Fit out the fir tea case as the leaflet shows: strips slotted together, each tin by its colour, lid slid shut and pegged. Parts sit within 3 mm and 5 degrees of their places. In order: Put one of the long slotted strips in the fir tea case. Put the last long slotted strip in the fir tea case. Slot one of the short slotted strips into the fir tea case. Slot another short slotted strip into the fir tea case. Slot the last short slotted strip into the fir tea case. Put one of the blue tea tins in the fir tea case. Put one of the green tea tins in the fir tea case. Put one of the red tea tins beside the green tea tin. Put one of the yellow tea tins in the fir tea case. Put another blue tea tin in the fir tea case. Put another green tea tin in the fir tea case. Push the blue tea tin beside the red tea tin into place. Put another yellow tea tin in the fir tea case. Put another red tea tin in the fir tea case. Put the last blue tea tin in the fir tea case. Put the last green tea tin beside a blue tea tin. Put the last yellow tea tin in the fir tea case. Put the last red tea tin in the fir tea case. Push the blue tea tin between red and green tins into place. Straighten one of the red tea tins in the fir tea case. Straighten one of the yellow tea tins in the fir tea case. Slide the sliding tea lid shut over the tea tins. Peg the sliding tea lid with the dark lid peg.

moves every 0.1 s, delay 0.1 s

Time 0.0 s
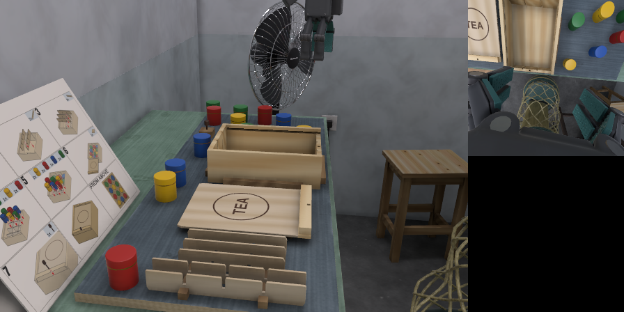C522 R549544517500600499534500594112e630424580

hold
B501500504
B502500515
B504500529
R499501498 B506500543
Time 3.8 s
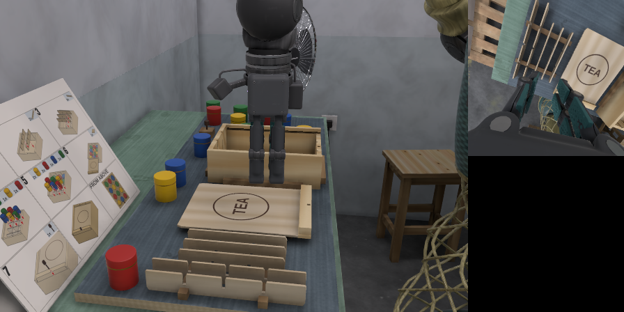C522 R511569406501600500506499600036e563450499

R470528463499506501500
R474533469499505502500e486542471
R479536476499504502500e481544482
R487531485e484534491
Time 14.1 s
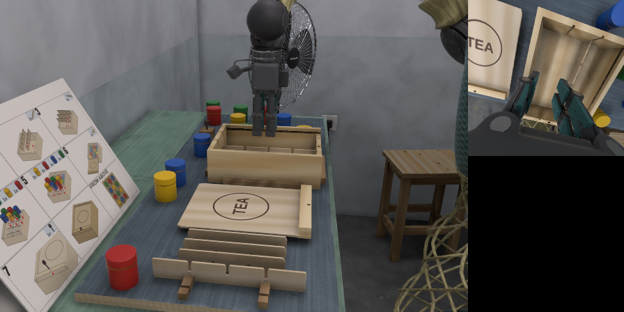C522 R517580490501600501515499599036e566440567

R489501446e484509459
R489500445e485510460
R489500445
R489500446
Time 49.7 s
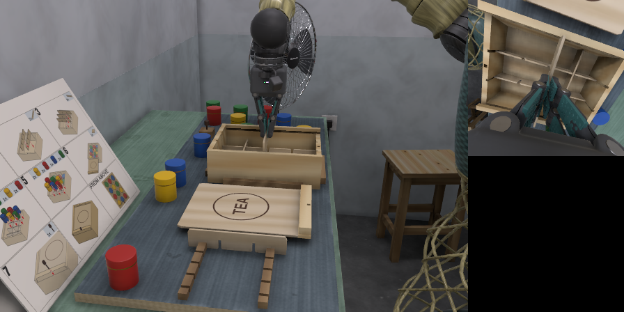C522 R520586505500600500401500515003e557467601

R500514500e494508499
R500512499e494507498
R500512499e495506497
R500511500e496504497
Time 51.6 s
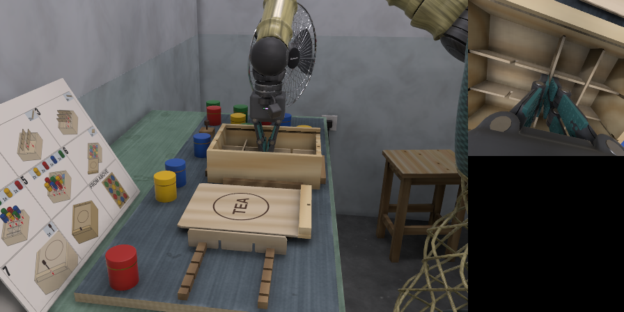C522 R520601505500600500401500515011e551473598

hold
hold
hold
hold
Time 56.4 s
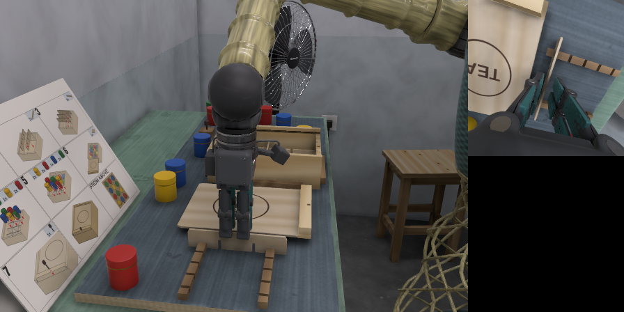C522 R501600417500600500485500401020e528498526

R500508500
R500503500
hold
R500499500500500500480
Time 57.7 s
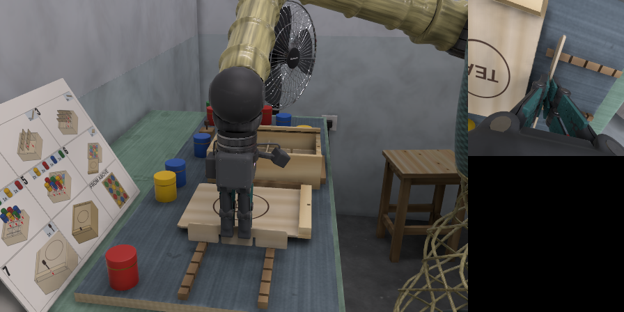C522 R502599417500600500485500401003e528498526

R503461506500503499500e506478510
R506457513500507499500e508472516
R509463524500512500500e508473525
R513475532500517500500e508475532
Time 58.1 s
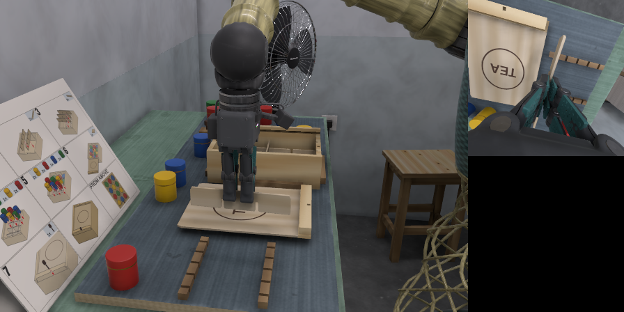C522 R503582421500600499478499402003e531489531

R514488536500519499500e508479533
R514495537501519499500e508482532
R515499537501519499500e508486532
R515499536500519500500e509486532
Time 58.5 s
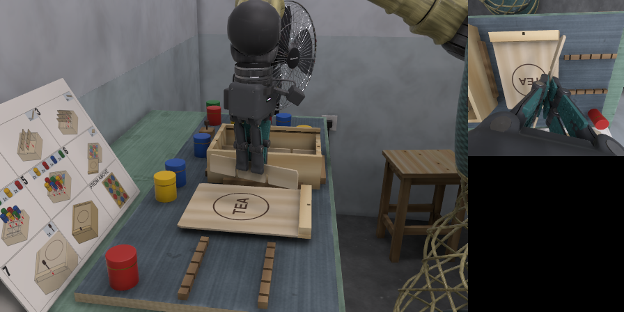C522 R509577436500600500452500412003e534479545

R514500536500519500500e510486531
R514500537500519499500e511486530
R514500537501520499500e512487530
R515500537501520499500e512488530
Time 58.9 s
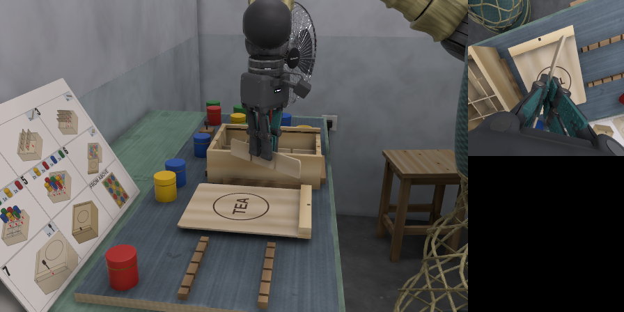C522 R515577452500600499429499430003e539473559

R515500536500519499500e513488530
R515500536500519500500e515488530
R515500536501519500500e516489529
R514500536501519500500e516490529
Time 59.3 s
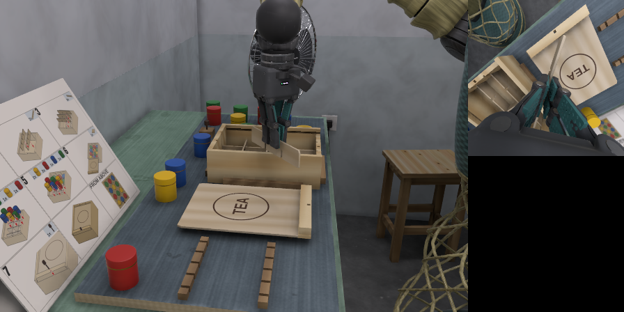C522 R522577468500600499411499454003e544468573

R514500536500519499500
R514500536500519499500
R514500536500519500500
R514500536501519500500e520493530
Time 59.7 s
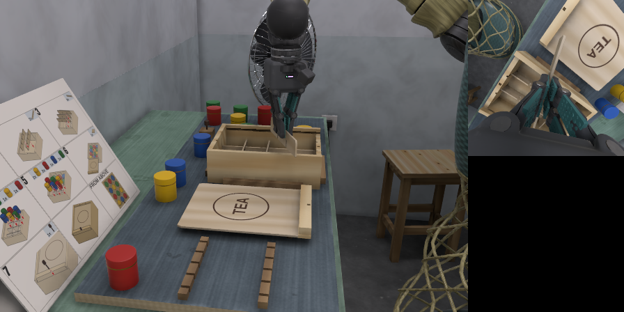C522 R528577484500600499402500481003e552463586

R514501535501518500500e519496529
R513504533501517499500e517497525
R510506525500513499500e513499519
R507507516500509500500e508501512
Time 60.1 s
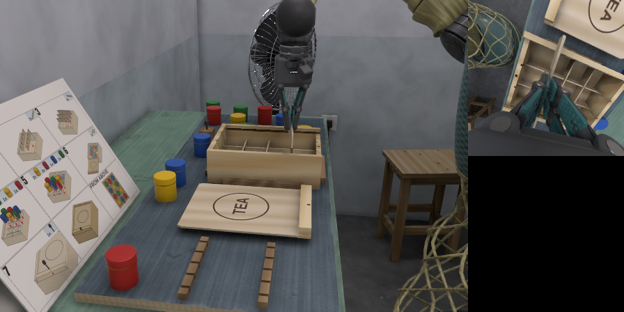C522 R534578499500600499400500508003e560461599

R504506509501505500500
R502505504501502500500
hold
hold
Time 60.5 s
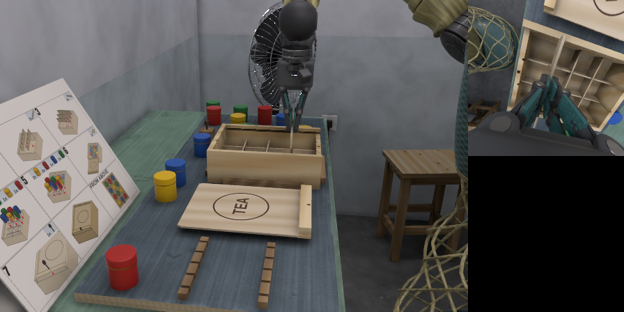C522 R535581503500600500401500514003e563461603

hold
hold
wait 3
R500506500
R500513500
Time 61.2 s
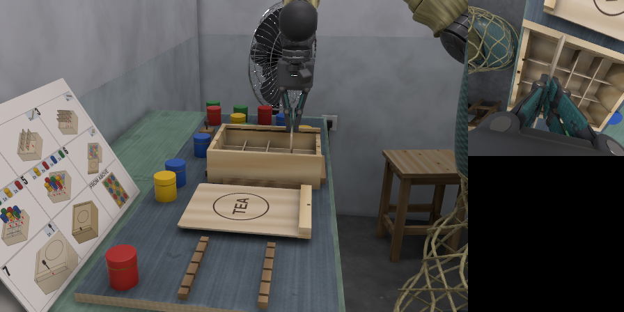C522 R535581503500600500401500514003e563461602

R500518499
R500520500e490509496
R500518500
R500514500
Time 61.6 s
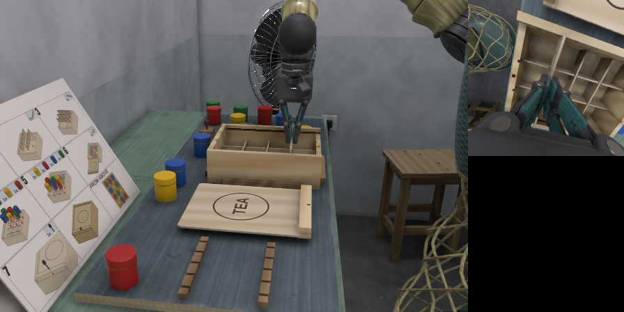C522 R535589503500600500401500514003e559464600

R500512499
R500512499
R500512500
R500511500
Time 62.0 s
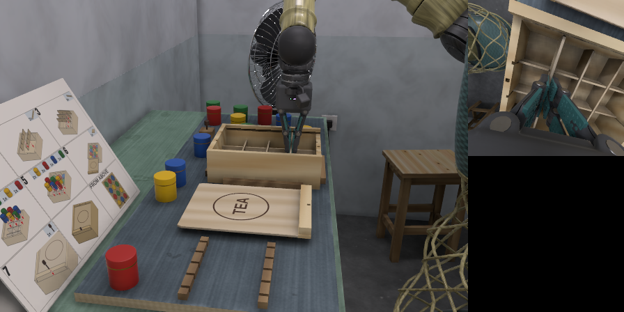C522 R535595503500600500401500514003e556466598

R500511500
R500511499e494507498
R500510499
R500506500
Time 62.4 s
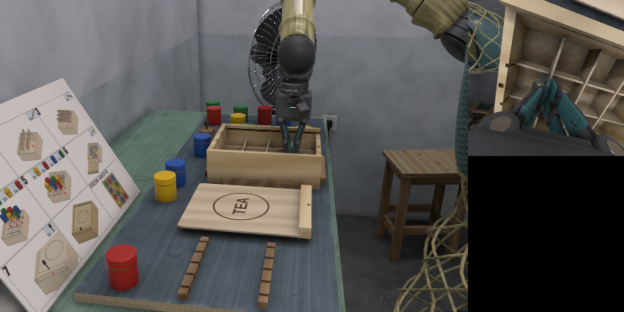C522 R535600503500600500401500514003e554468596

R500502500
hold
hold
R500501500499500500510
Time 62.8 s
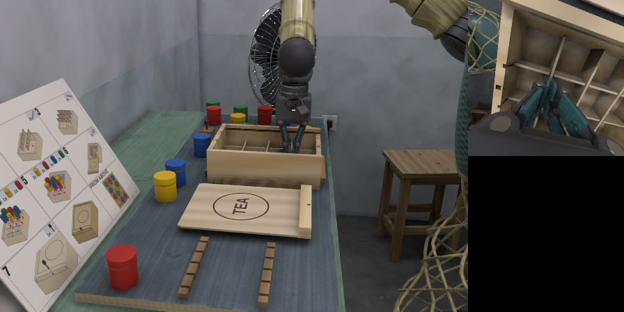C522 R535601503500600500401500514003e553469596

R500501500499500500508
hold
R500500499
hold
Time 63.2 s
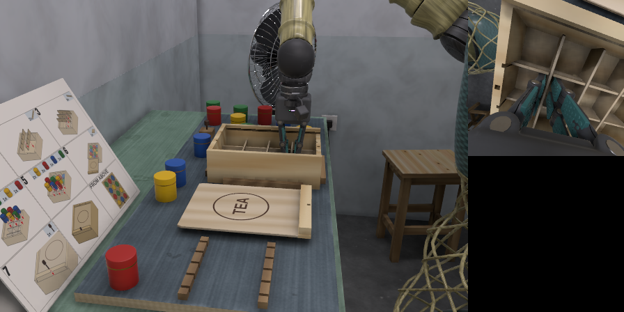C522 R535601503500600499401501514014e553469596

hold
hold
R500494500
R500487500
R500479500
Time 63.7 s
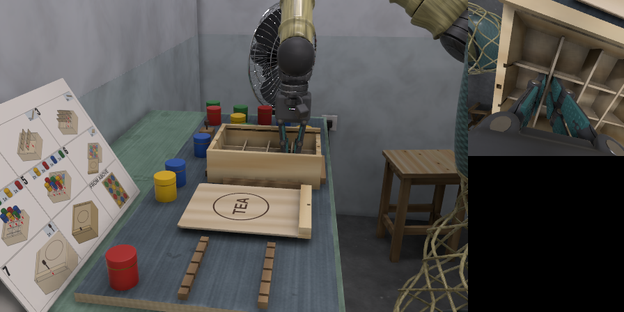C522 R535599503501600499401501514014e554469597

R501473500e512490508
R501471499e513490509
R501471502501500500540e514491511
R501474513501498500540
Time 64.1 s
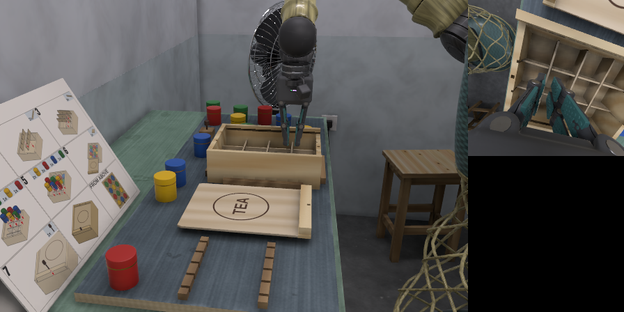C522 R535588503500600499401500514014e559464600

R501478527500495500540
R502487541500493499527
R503494549500492499500e530517550
R503498551501491500500e532523552
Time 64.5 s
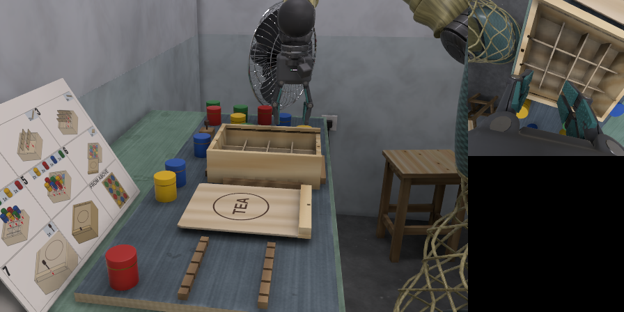C522 R536580516500600499400500506057e569464614

R503499551501491500500e534524550
R504501551501491500500e536527547
R503501552501491500500e539530546
R503501552501491500500e540535543
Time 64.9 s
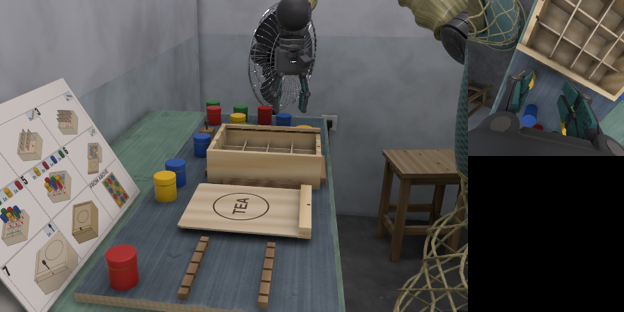C522 R537580538500600499400500492057e584475637

R503501551502491500500e540539541
R503505548502492500500
R502509542502493500500
R501512529501495500500
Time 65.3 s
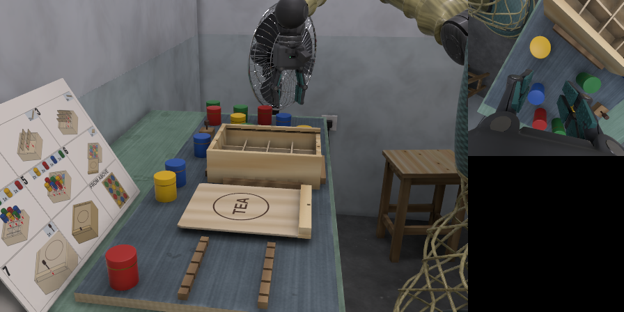C522 R538581560500600499402500480057e602493655

R501512517501497500500
R500509507
R500506502
hold
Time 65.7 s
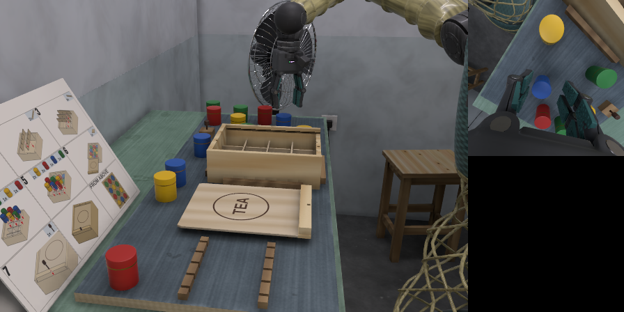C522 R538586566500600499403500476057e608504661

R500501500501500500500
hold
hold
R500499499
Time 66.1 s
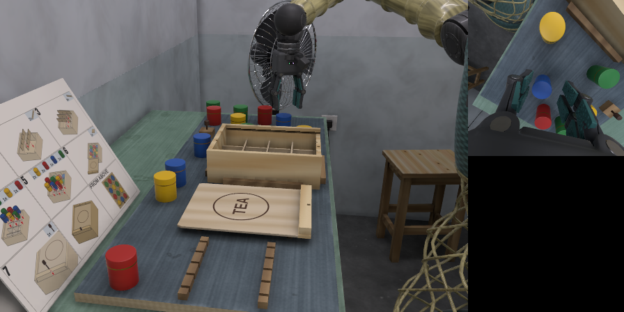C522 R538586566500600500403500476057e608503661

hold
hold
R501504499
R502509499
R502515500
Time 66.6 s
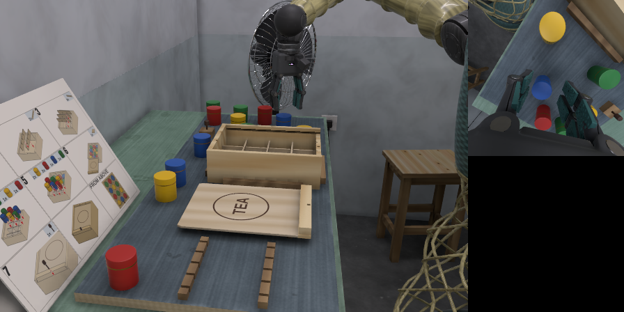C522 R538587566500600500403500476057e607503661

R501518500e496506500
R501517499e496507501
R500514499e496502499
R500509500e498501499
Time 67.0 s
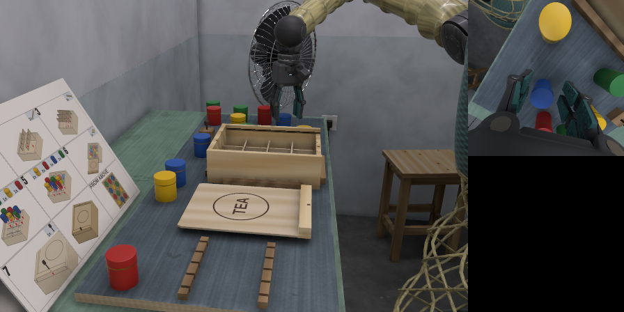C522 R538595566500600500403500476057e606505661

R500504499
R501502499
hold
hold
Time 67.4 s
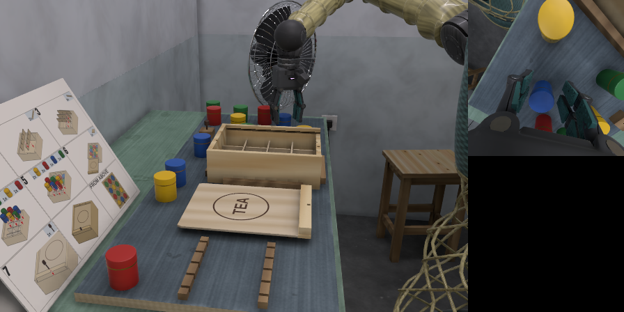C522 R538597566500600500403500476057e605505661

R500499500500499500460
R500499499500499500460
R500499499500500500460
R500500499500500500490
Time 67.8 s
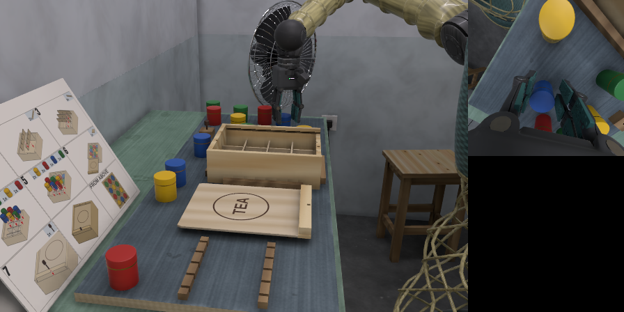C522 R538597566500600500403500475045e605505661

R500500500500500500490
R500500500500500500490
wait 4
R501494499
R501486499
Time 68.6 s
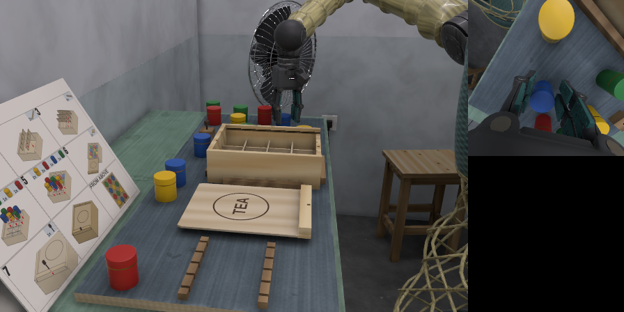C522 R538597566500600500403500475045e605505661

R500475500
R500466499
R499460496e504498501
R496459492500499500500e497496497
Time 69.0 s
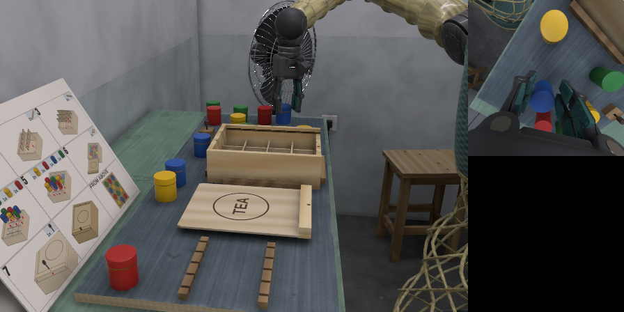C522 R538587566500600500403500475045e608504661

R487466481500496499500e482474486
R477474469500493499500
R471485459500491500500
R470494455500490501500
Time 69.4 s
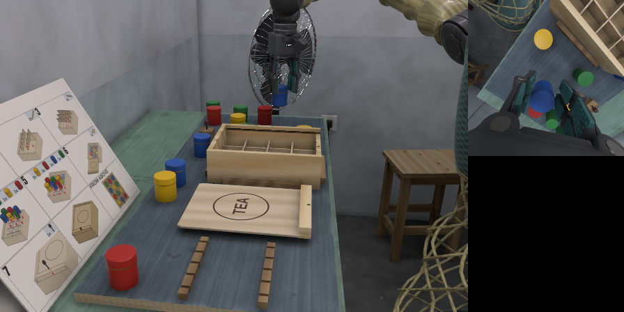C522 R533572559501600500405501470045e601493655

R470498456499489501500e457470460
R469500458499490500500e459479462
R468501459499490500500
R469501457499490501500
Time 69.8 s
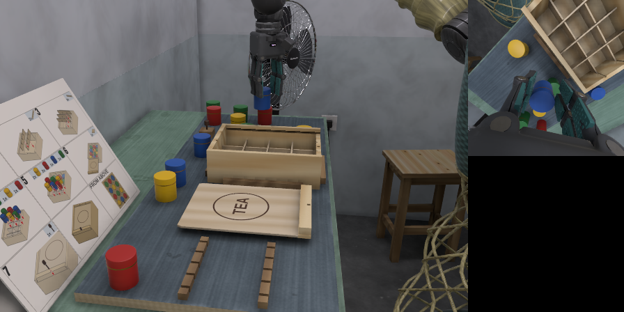C522 R520571540501600501410501456045e582477636

R472501458499491501500e468483459
R474503463499492501500
R480506473499494501500
R486507483499496501500
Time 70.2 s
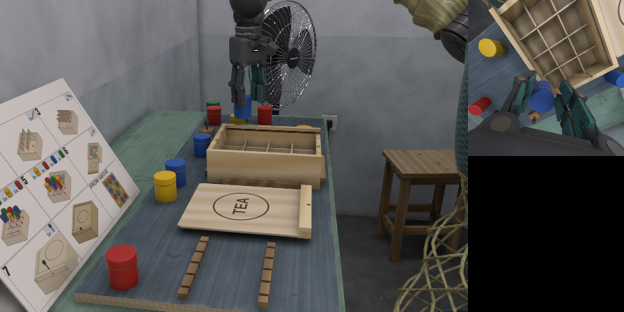C522 R508571523501600500417501444045e567471618

R493506492499498501500
R498504497
R500503499
hold
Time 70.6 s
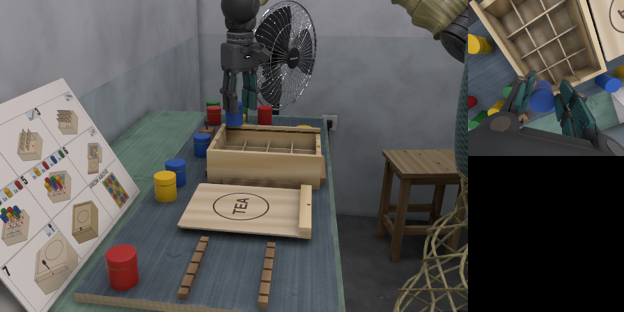C522 R504574518500600499420500441045e563471613

hold
hold
hold
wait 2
R501505500501499500500
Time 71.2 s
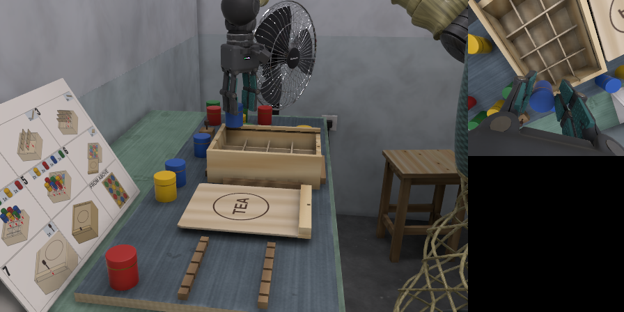C522 R504574518500600499420500441045e562471613

R502512499
R501521499
R500527499e491510497
R500530500e489513497
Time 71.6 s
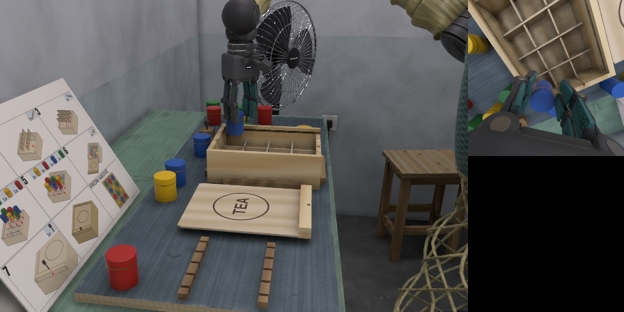C522 R504581518501600500420500440045e561472611

R500529500e490512497
R500523500e492509497
R500516500e495506497
R500509499e497503498
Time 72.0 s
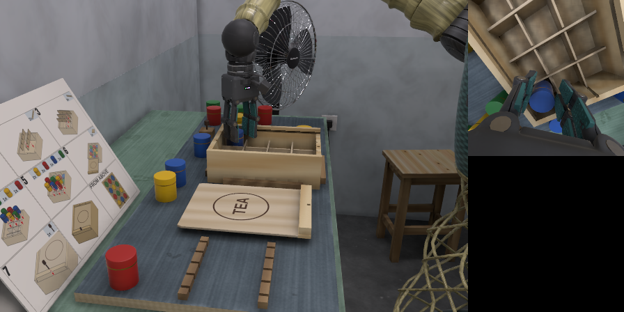C522 R504593518501600500420500440045e556477610

R501506499e498503499
hold
hold
R500500500
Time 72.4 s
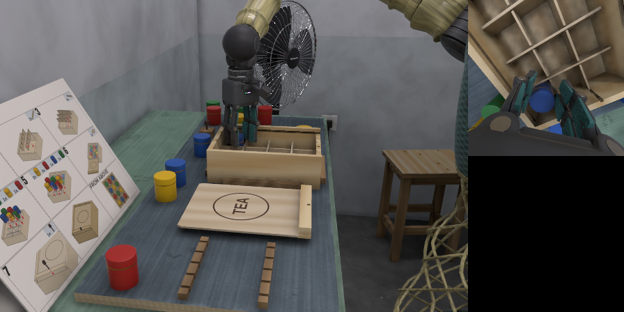C522 R504595518500600500420500440045e555478609

hold
R500500500500501500510
R500500500500501500506
hold
R500500499
hold
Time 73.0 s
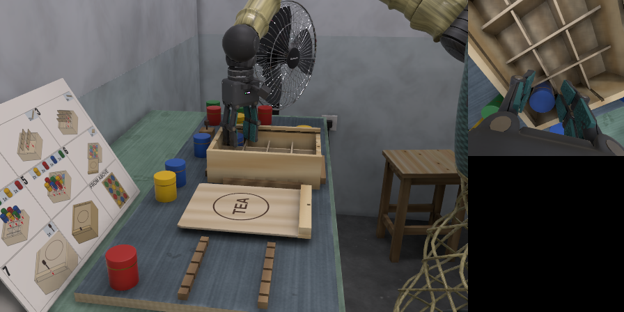C522 R504595518500600500420500441051e556478610

hold
hold
R500493500
R500486500
R501478499
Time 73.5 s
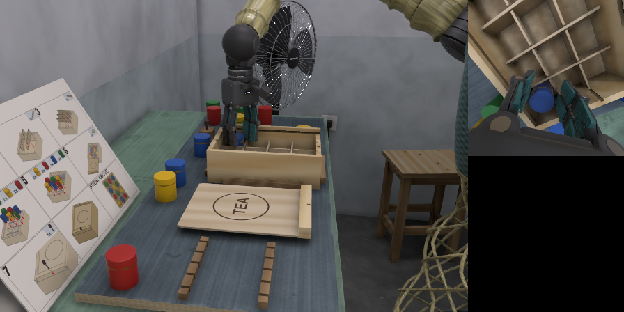C522 R504594518500600500420500441051e556478610

R501473502500500500506e510491506
R498472514500503500500e515494515
R494477528500506500500e519498522
R491486541500509500500e521503527
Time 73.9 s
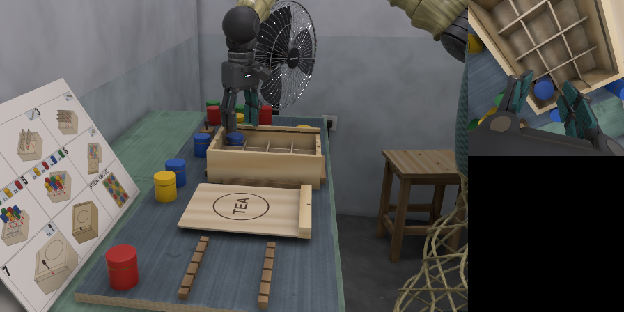C522 R504583520500600500419500442057e561474613

R490494549501511500500e522508530
R490498551501512500500e522511531
R490499552500512500500e522512529
R489500552500512500500e522512527
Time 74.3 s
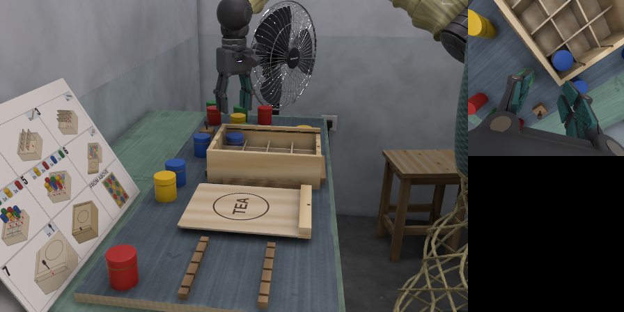C522 R499580540500600500411500455057e570477626

R489500552501512500500e521513524
R489500552501512500500e520513522
R489499552501512500500e519513521
R490499552501512500500e519512520
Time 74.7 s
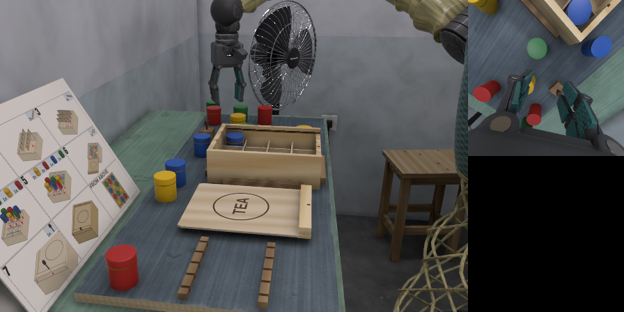C522 R494580563500600499404500472057e580483638

R490500552501512500500e518512518
R489500551501512500500e516512516
R489500552501512500500e514512514
R489499552501511500500e513512512
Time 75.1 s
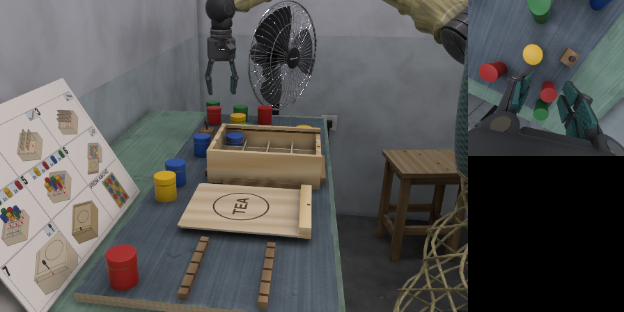C522 R489580585500600499401500490057e588489647

R489500551501511500500e511511510
R490504548501511500500e507511508
R491507543501510500500
R493511530501508500500
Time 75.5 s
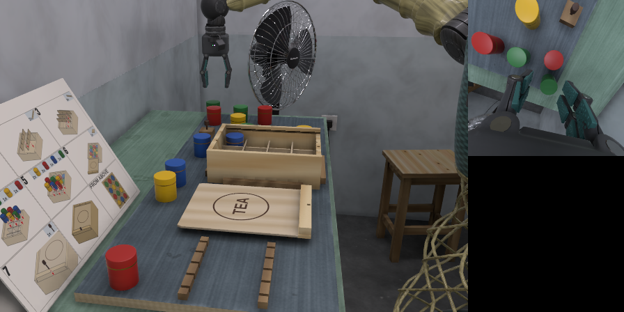C522 R484581608500600499400500507057e593495652

R496512517501505501500
R498509507
R500505502
hold
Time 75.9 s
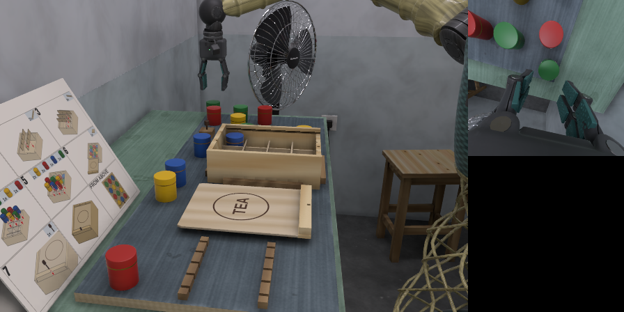C522 R482586617500600500401500515057e593497653

R500500498500500500500
hold
hold
hold
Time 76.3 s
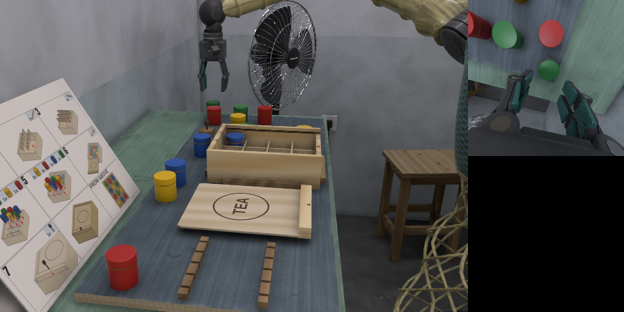C522 R482586617500600500401500515057e593497653

R500504500
R500509499
R500515499
R500518499
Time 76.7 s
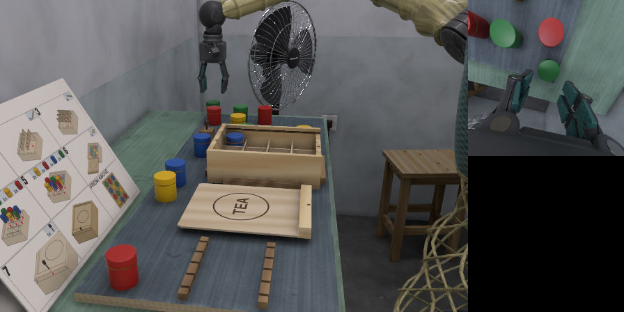C522 R482588617500600500401500515057e592497652

R500518499
R500513499e497505500
R501508499e498506501
R501504500
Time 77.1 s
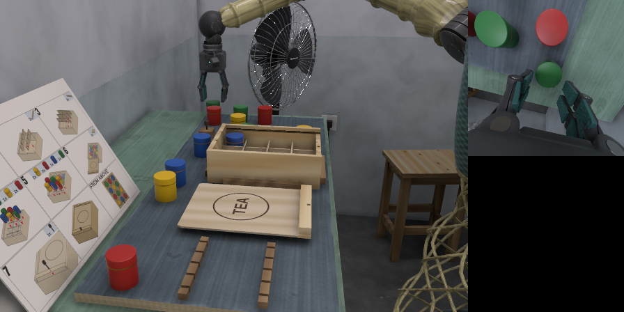C522 R482596617500600500401500515057e590499652

R500501500
R500500499
R500499499500500500460
R501499499500500500460
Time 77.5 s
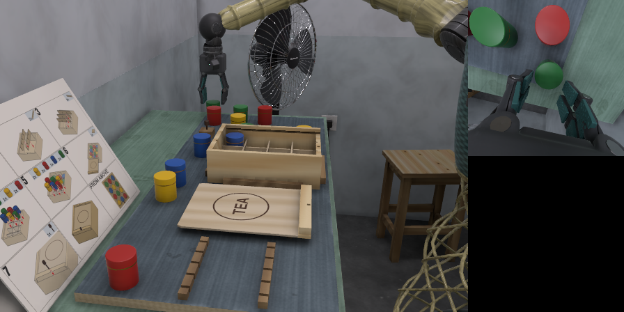C522 R482597617500600500401500515057e590500652

R501499499500500500460
R500500499500500500460
R500500499500500500490
R500500499501500500490
